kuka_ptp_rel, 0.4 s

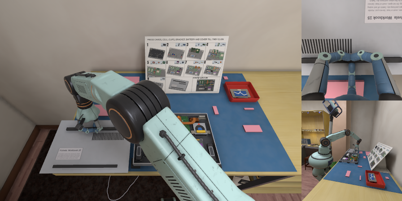R joints -46 55 58 5 72 -16, 364 476 20, -28 0 -96, 48 87 -14, 8, tips 0 -8 133, 6 1 132, -19 11 133. Torso joints 230. Base. Head 0 52. Camera 51 211 648, 62 0 -79, 0 -100 0

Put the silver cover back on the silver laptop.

PTP_REL {A1 -0.09, A2 -0.86, A3 -1.03, A4 0.14, A5 2.08, A6 0.24}
GRIP(0.0)
SET_thumb({thumb_x 0.0, thumb_y 1.2, thumb_z -0.9})
SET_index({index_x -2.0, index_y -0.9, index_z -1.9})
SET_middle({middle_x 2.0, middle_y -0.9, middle_z -0.9})
